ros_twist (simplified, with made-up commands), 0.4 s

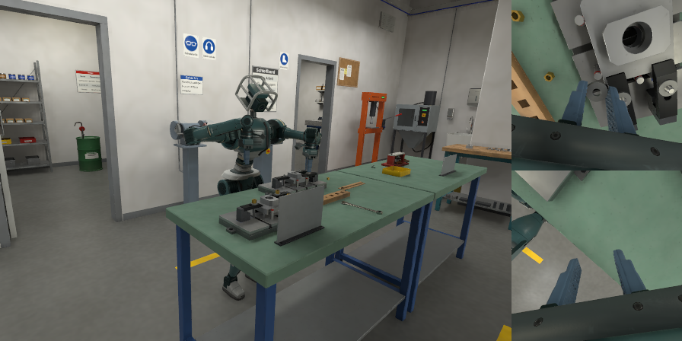R 318 -358 195, 0 0 -100, 79 -61 0, 44. L 492 -22 131, -1 -1 -100, -80 61 1, 26. Base. Camera 1372 -1460 502, -65 73 -23, 74 67 3

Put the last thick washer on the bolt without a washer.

right_twist: {linear: {x: 0.000, y: 0.000, z: 0.000}, angular: {x: 0.00, y: 0.00, z: 0.00}}
right_gripper: {position: 0.044}
left_twist: {linear: {x: -0.120, y: -0.212, z: -0.001}, angular: {x: 0.00, y: 0.00, z: -0.48}}
left_gripper: {position: 0.001}
cmd_vel: {linear: {x: 0.000, y: 0.000}, angular: {z: 0.000}}
